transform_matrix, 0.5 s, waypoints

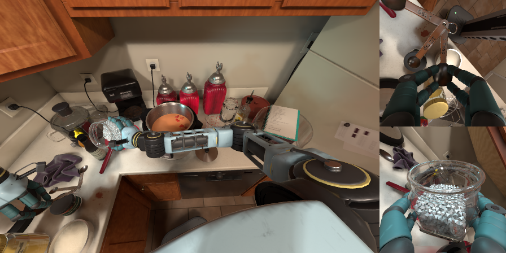R 544 107 264, 76 59 -28, 52 -28 80, 104, tips 18 -59 132, 19 61 131, -19 58 132, -19 -56 131. L 391 371 213, -27 -5 -96, -89 -36 27, 13, tips 19 15 130, 19 -14 131, -19 -16 131, -19 16 131. Base. Head -25 49. Camera 127 -30 679, 59 -28 -76, -42 -91 0
right matrix: -0.393 0.525 0.755 0.544 0.755 -0.285 0.591 0.107 0.525 0.802 -0.284 0.264; gripper: 0.104; thumb: 0.018 -0.059 0.132; index: 0.019 0.061 0.131; middle: -0.019 0.058 0.132; ring: -0.019 -0.056 0.131
left matrix: 0.362 -0.893 -0.269 0.391 -0.931 -0.363 -0.046 0.371 -0.057 0.267 -0.962 0.213; gripper: 0.013; thumb: 0.019 0.015 0.130; index: 0.019 -0.014 0.131; middle: -0.019 -0.016 0.131; ring: -0.019 0.016 0.131
base: 0.000 0.000 0.000
head: -0.433 0.859

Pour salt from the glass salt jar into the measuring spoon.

right matrix: -0.522 0.444 0.728 0.528 0.754 -0.159 0.637 0.158 0.399 0.882 -0.252 0.176; gripper: 0.089; thumb: 0.018 -0.033 0.136; index: 0.019 0.009 0.128; middle: -0.019 0.009 0.128; ring: -0.019 -0.008 0.127
left matrix: -0.084 -0.943 -0.322 0.373 -0.993 0.053 0.106 0.398 -0.083 0.329 -0.941 0.231; gripper: 0.000; thumb: 0.019 -0.001 0.123; index: 0.019 0.011 0.119; middle: -0.019 0.010 0.118; ring: -0.019 -0.010 0.118
